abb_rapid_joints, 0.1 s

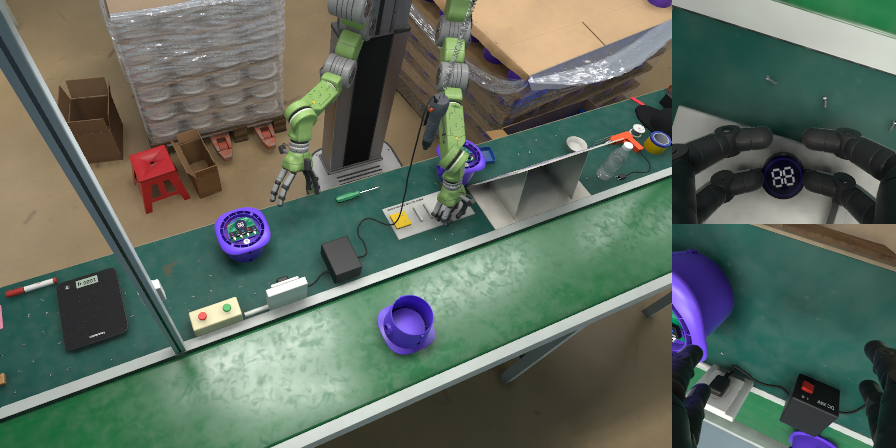R joints 45 -36 79 66 158 100 -4, 423 -494 135, 40 -21 -89, -25 91 -32, 126, tips 18 -74 147, 18 74 147, -18 74 147, -18 -74 147. L joints -26 15 44 27 13 -87 160, 611 -1 13, 28 9 -96, 29 -96 -1, 20, tips 18 20 130, 18 -16 129, -18 -23 130, -18 23 130. Torso joints 683. Base. Camera 1281 -817 1400, -47 27 -84, 38 92 8
T_ROB_R: MoveAbsJ [45.4,-36.5,79.4,65.8,157.7,99.8,-3.9], vmax, fine, tool0;
T_ROB_R: g_MoveTo 126.1;
T_ROB_R: Set_thumb [18.4,-73.9,146.7];
T_ROB_R: Set_index [18.4,73.7,146.7];
T_ROB_R: Set_middle [-18.4,73.7,146.7];
T_ROB_R: Set_ring [-18.4,-73.7,146.7];
T_ROB_L: MoveAbsJ [-25.6,15.5,43.7,26.8,13.3,-87.5,159.9], vmax, fine, tool0;
T_ROB_L: g_MoveTo 20.2;
T_ROB_L: Set_thumb [18.3,20.3,129.7];
T_ROB_L: Set_index [18.4,-15.9,129.0];
T_ROB_L: Set_middle [-18.4,-23.1,130.1];
T_ROB_L: Set_ring [-18.4,22.9,130.3];
Set_torso [683.1];
Set_base [0.0,0.0,0.0];

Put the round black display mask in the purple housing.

T_ROB_R: Set_index [18.4,73.6,146.7];
T_ROB_R: Set_ring [-18.4,-73.6,146.7];
T_ROB_L: MoveAbsJ [-25.6,15.5,43.6,26.7,13.3,-87.4,159.9], vmax, fine, tool0;
T_ROB_L: g_MoveTo 16.5;
T_ROB_L: Set_thumb [18.3,19.7,129.6];
T_ROB_L: Set_index [18.4,-13.3,128.4];
T_ROB_L: Set_middle [-18.4,-16.9,128.3];
T_ROB_L: Set_ring [-18.4,17.2,128.6];
